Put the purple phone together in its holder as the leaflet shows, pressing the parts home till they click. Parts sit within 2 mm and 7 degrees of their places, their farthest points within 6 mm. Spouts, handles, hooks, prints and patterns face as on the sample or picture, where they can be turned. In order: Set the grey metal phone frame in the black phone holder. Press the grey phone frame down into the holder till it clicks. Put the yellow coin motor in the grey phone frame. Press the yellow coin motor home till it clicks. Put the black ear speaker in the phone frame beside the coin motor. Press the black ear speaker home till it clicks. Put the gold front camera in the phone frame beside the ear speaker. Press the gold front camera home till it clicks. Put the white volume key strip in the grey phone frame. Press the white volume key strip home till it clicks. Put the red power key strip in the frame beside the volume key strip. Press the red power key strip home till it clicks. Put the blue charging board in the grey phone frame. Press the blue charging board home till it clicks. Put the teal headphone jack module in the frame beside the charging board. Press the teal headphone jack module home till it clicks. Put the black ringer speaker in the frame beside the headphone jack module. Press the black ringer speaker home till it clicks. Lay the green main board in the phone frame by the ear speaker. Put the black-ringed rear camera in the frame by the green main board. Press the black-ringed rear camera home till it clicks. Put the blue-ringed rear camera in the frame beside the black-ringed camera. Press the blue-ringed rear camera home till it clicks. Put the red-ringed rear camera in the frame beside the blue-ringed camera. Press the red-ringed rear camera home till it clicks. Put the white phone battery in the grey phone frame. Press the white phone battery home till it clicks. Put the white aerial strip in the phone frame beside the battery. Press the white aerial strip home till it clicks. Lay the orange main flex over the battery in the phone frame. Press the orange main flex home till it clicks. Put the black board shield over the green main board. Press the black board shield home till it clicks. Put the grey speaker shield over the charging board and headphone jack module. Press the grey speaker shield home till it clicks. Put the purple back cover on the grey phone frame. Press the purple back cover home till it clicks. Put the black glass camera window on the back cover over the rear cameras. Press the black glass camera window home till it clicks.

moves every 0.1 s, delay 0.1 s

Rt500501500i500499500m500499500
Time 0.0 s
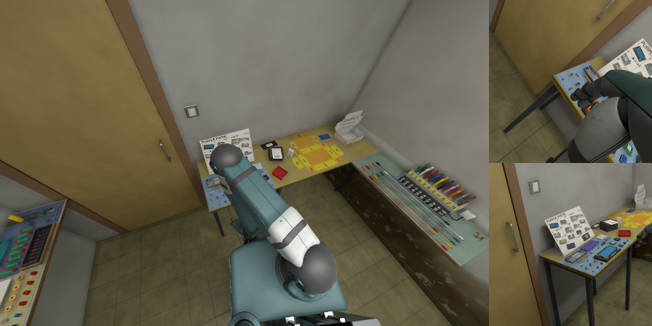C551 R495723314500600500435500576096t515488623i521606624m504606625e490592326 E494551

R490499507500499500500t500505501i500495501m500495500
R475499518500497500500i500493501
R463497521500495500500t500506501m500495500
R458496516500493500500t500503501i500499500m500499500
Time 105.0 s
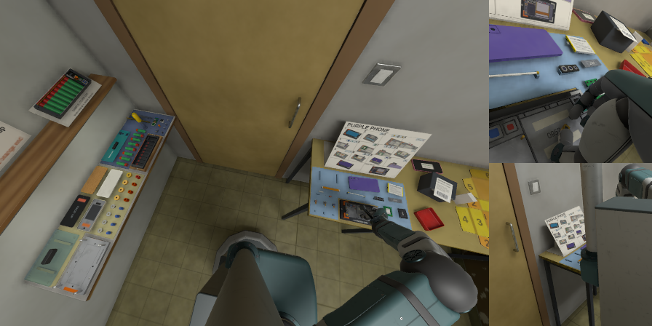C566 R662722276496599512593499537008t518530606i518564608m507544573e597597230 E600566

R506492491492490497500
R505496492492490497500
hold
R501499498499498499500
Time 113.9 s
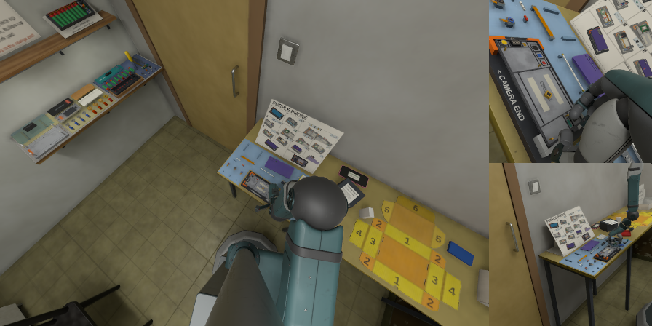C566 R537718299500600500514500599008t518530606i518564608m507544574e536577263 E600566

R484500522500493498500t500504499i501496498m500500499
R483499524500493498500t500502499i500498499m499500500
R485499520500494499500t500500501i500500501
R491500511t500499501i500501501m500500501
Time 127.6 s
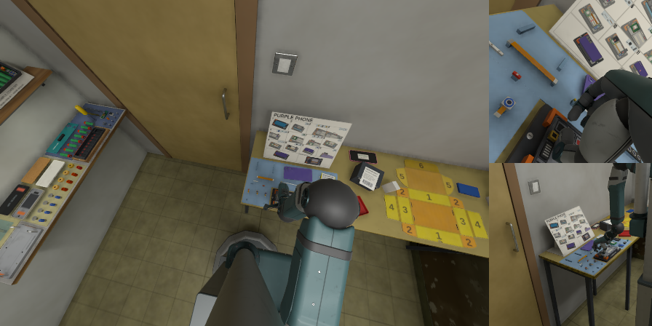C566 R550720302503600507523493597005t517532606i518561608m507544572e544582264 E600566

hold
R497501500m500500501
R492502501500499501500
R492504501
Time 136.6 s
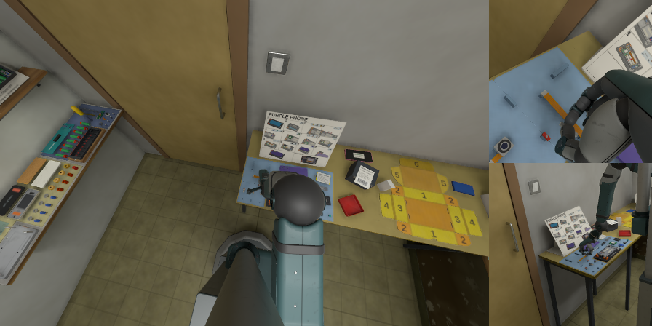C566 R526718318499600495505505600000t518538607i519552608m506545566e527579265 E600566

B518500502
B514500501
hold
R496500500
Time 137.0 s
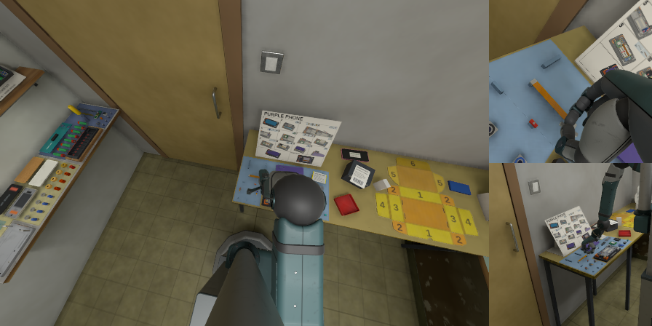C566 R525718318498600495505505600000t518538607i519552608m506545566e526580266 E600566

hold
hold
hold
hold
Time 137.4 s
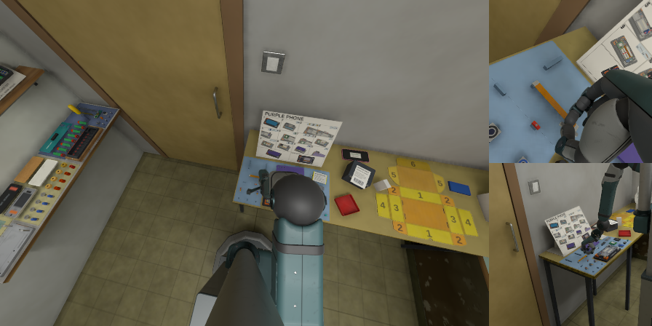C566 R525718318499600495505505600000t518538607i519552608m506545566e527580265 E600566

R501500499
R512500494501503500500
R525500487501505500500
R536501481502508499500
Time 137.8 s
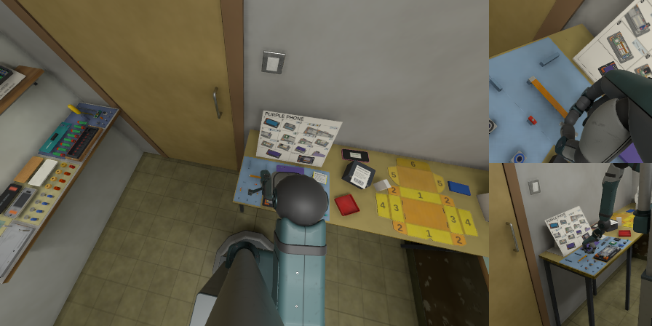C566 R529718316499600496508504600000t518538607i519552608m506545566e529579265 E600566

R543501479502509499500
R542502479502509499500
R537504481501509499500
R530506484501507499500
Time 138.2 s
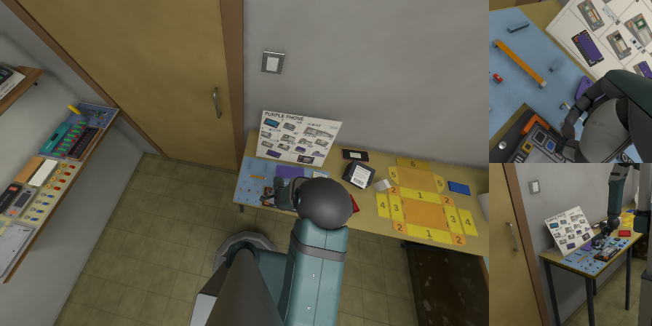C566 R545718308499600499520501598000t518538607i519552608m506545566e539579264 E600566

R523506489501505499500
R514504493
R505501497500501500500
R501500499
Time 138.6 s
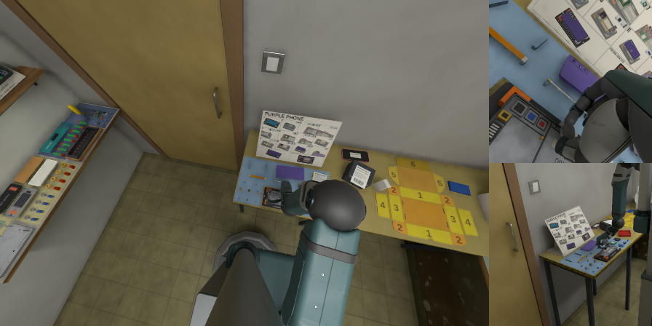C566 R553720304500600500527500596000t518538607i519552608m506545566e546580263 E600566

hold
hold
R501503500
R502505500500501500500
R502505500
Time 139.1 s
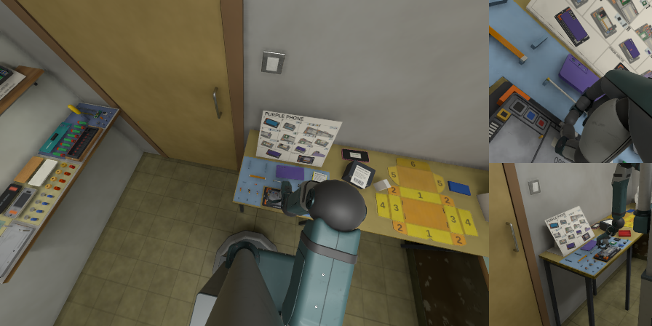C566 R554721304500600500527500596000t518538607i519552608m506545566e546581263 E600566

R501504500t501503498
Rt500501499i500499499
Rt500499500i500501500
R500501500t500497500i500504500
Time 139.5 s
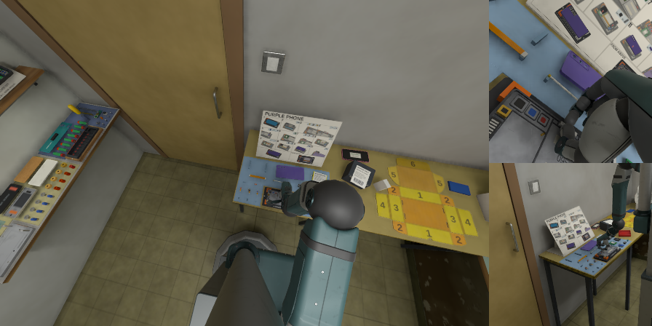C566 R554723304500600500528500596000t518537607i519552608m506545566e547583263 E600566

Rt500494501i500506500
Rt500496500i499508500m500499504
Rm500499505
Rm500500505
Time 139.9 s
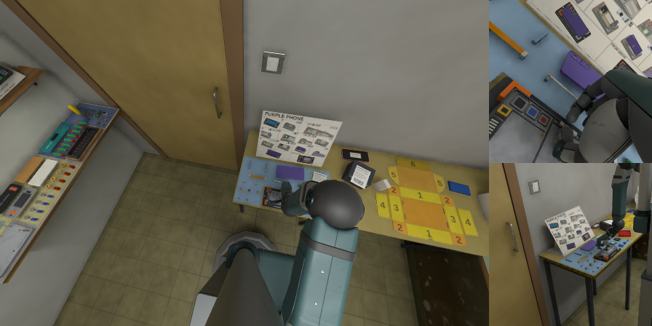C566 R554723304500600500528500596003t518533607i519558608m506544567e547583263 E600566

Rm500500504
R500498500m500500503
R501496500
R503495502502500499500
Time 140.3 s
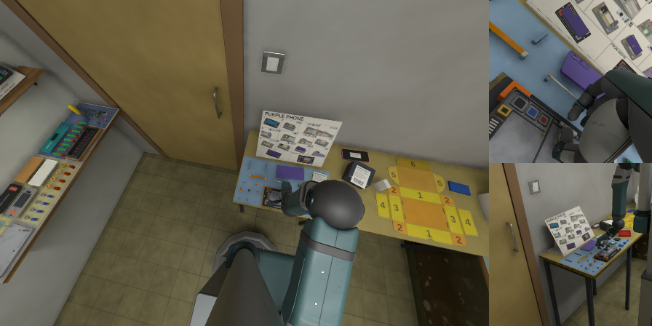C566 R554723304500600500528500596005t518532607i518561608m506544573e547582263 E600566

R506496505504500498500
R508498507504500497500
R508499506504500498500
R505499504
